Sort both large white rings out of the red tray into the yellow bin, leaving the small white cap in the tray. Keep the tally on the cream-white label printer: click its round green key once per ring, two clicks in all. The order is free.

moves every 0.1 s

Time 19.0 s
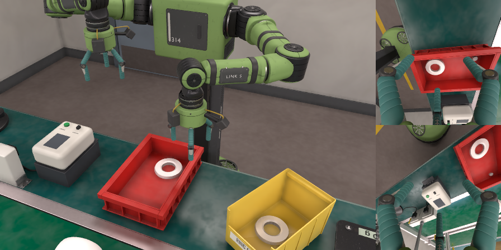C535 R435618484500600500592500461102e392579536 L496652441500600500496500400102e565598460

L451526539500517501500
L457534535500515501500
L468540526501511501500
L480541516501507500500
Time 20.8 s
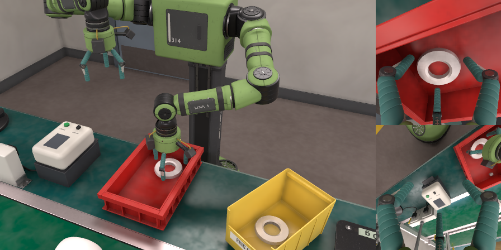C535 R435618484500600500592500461102e392579536 L481685453500600500477500403102e549615461

hold
hold
L500500500500500500468
hold
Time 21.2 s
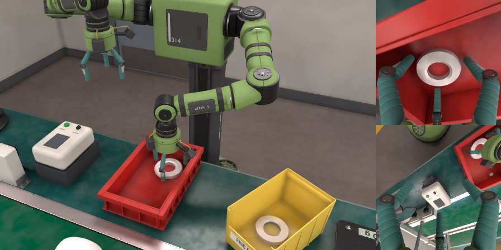C535 R435618484500600500592500461102e392579536 L481685453500600500477500403102e549615461

hold
hold
hold
hold
L501485499500500500490e502490498
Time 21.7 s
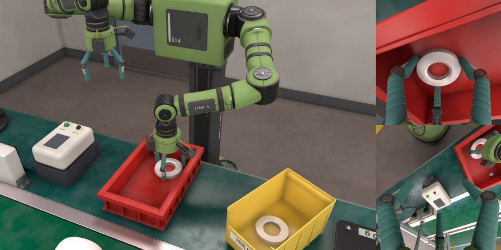C535 R435618484500600500592500461102e392579536 L481685453500600500477500403087e549615461

L502470498500499500490e505480496
L506450494500497500490
L512442491500495500500
L522439483500492500500
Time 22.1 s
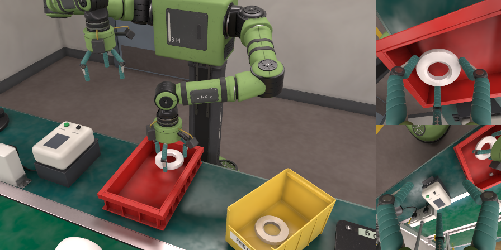C535 R435618484500600500592500461102e392579536 L483672452500600499480499402087e552607460

L532444475501489500500
L541454467501486500500
L547464463501484500500
L552475459500482500500
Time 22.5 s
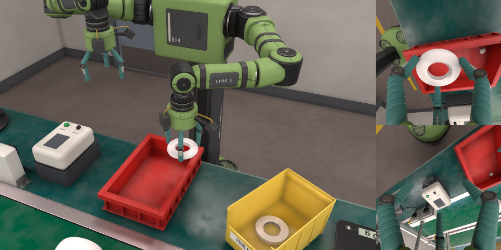C535 R435618484500600500592500461102e391579536 L495655442499600500494500400087e563600460

L554482457500481499500
L556489456500481499500e530493508
L556494456500481499500e526494508
L557498455500480500500e522495507
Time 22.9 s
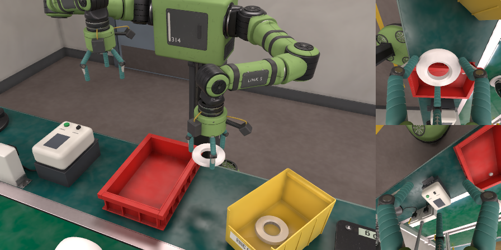C535 R435618484500600500592500461102e391579536 L513650427500600501516501401087e573597462

L557500455499480500500
L557501455499480500500
L557502455499480499500
L556503455500480499500
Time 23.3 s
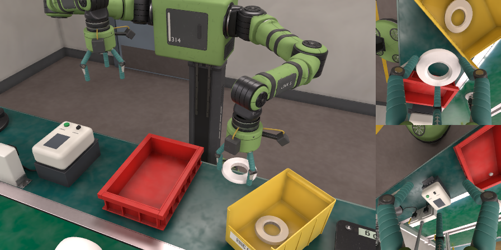C535 R435618484500600500592500461102e391579536 L532650411499600501539501408087e578597464

L555505456500481499500
L549508461499483499500
L540510468499486499500
L526508480499491499500
